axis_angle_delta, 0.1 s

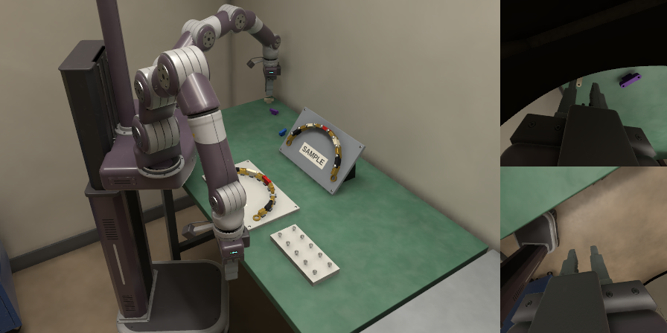R 250 -479 953, 0 0 -100, 22 -97 0, 26. L 423 563 914, -1 -1 -100, 4 -100 1, 26. Base. Camera 267 -1169 1753, 4 81 -59, 100 -4 1

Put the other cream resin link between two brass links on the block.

right position: 0.0 0.0 0.0
left position: 0.1 0.9 -0.9; rotation: 0.92 -0.20 0.34 0.7
